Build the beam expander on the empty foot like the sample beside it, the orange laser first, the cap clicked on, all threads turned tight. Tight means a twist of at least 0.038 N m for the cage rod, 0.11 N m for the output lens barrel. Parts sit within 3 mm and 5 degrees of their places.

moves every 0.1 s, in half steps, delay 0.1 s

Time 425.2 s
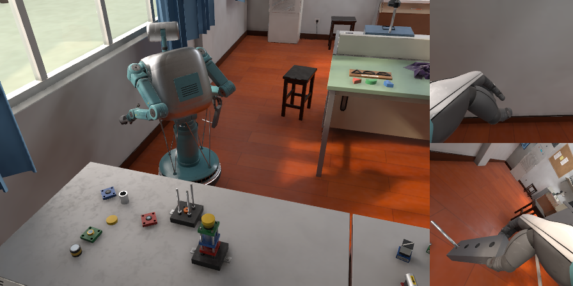C533 R492824871511599494543501590054t515513624i521581626m505582625e510747793 L329805783500579561600500501012t515472624i515434625m506456574e403742708

R498542500e493530503 L500544500e500528510
R498538500e495528503 L500542500e500526510
R500534500e498524502 L500538500e500524510
R500526500e498520502 L500530500502500500500e500518508
R498520500502500502500 L500522500e500514508
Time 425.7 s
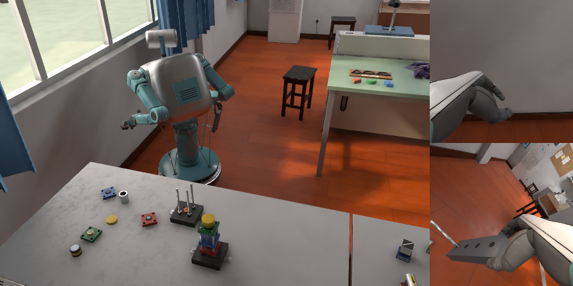C533 R492834871511599494543501590054t515513624i521581626m505582625e509755794 L329815783500579561600500501012t515472624i515434625m506456574e403748710

R498512502 L500514500e502510509
R500506500 L500508500
hold
hold
R500500500
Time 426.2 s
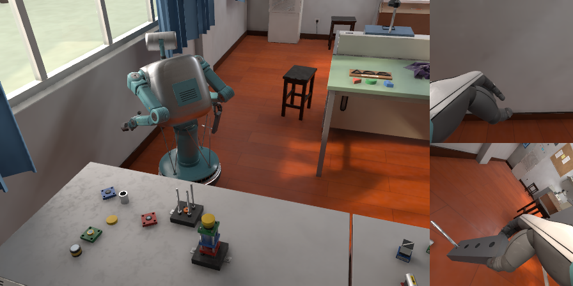C533 R491836871511599495543500590054t515513624i521581626m505582625e508756794 L329817784500579561600500501012t515472624i515434625m506456574e404749711

hold
hold
R500508500500500500500
R500520502498500498500
R500538502497500493500
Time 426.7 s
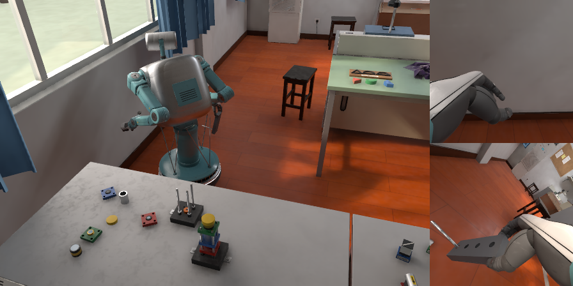C533 R491839872511599494543501590054t515513624i521581626m505582625e507758795 L329817784500579561600500501012t515472624i515434625m506456574e404750711

R502552502496500491500e485534523
R502562502496502491500e490536537
R503566505496502489500e489536541
R502566502494502488500e478538534
R502566502494500488500e471540530
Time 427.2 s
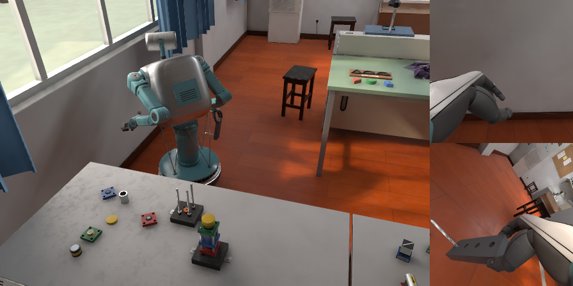C533 R492855872521597490544500590054t515513624i521582626m505582625e503767803 L329817784500579561600500501012t515472624i515434625m506456574e404749711

R502566502494500490500
R502566502494502490500
R500566502496502491500e467538538
R500566502496500491500e477532550
R502564502494500488500e474530552
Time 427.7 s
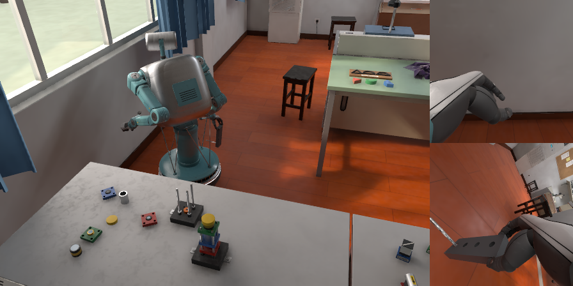C533 R493874873530594485545500589054t515513624i521582626m505582625e494777812 L329817784500579561600500501012t515472624i515434625m506456574e404750711

R502558502494502488500
R502542502
R500526502498500498500
R500512500498500498500
R498504500
